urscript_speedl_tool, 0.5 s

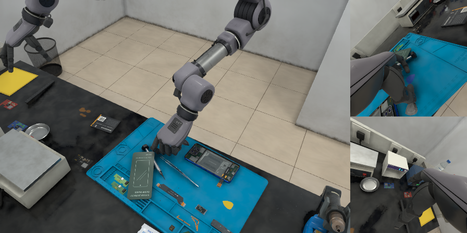R -473 495 757, -1 100 1, -90 -1 -44, 96, tips 15 -12 123, 26 105 124, 5 106 125, -16 106 122, -40 102 103. L -23 694 556, 0 100 0, 75 0 66, 18, tips 16 -23 108, 23 -70 109, 5 -43 74, -11 -40 66, -27 -37 59. Base. Camera 694, 0 70 71, 100 0 0

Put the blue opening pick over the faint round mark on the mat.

speedl(in_tool([0.000, 0.000, 0.000, 0.00, 0.00, 0.00]), a=5) # right
rq_move(0) # right
set_thumb([0.000, 0.000, 0.000]) # right
set_index([0.000, 0.000, 0.000]) # right
set_middle([0.000, 0.000, 0.000]) # right
set_ring([0.000, 0.000, 0.000]) # right
set_little([0.000, 0.000, 0.000]) # right
speedl(in_tool([-0.001, -0.001, 0.004, 0.00, 0.00, 0.00]), a=5) # left
rq_move(226) # left
set_thumb([0.000, -0.008, -0.001]) # left
set_index([0.000, 0.009, 0.000]) # left
set_middle([0.000, 0.000, 0.000]) # left
set_ring([0.000, 0.000, 0.000]) # left
set_little([0.000, 0.000, 0.000]) # left
set_base([0.000, 0.000, 0.000])
